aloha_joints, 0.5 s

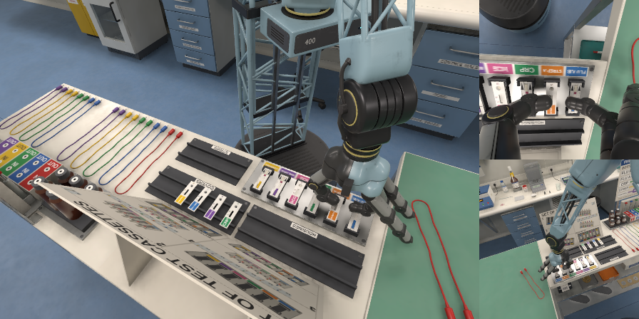R joints 37 38 16 116 -14 25 -49, 609 -226 32, 6 4 -100, 79 60 7, 21, tips 0 -24 158, 30 122 159, 0 20 160, -30 125 157. Torso joints 524. Camera 818 -538 565, -62 22 -75, 40 92 -5
[0.644, 0.670, 0.275, 2.024, -0.246, 0.441, -0.858, 0.14, 0.000, -0.024, 0.158, 0.030, 0.122, 0.159, 0.000, 0.020, 0.160, -0.030, 0.125, 0.157, 0.524]

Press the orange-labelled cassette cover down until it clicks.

[0.633, 0.709, 0.268, 1.993, -0.250, 0.428, -0.854, 0.14, 0.000, -0.024, 0.157, 0.030, 0.126, 0.155, 0.000, 0.021, 0.160, -0.030, 0.125, 0.157, 0.524]
